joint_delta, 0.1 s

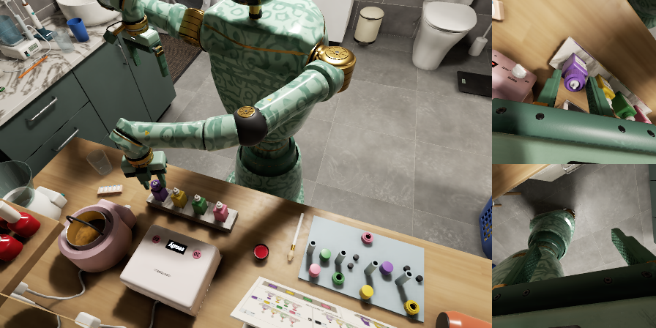R joints 148 74 -98 140 -99 129 -157, 289 -281 284, 0 0 -100, 0 -100 0, 110. L joints 102 -10 -96 53 126 -104 134, 549 -85 98, 0 1 -100, -63 78 1, 39. Torso joints 251. Base. Camera 792 431 805, -50 -36 -79, -54 84 -4

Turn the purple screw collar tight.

L505499490499508507569500 B500500500
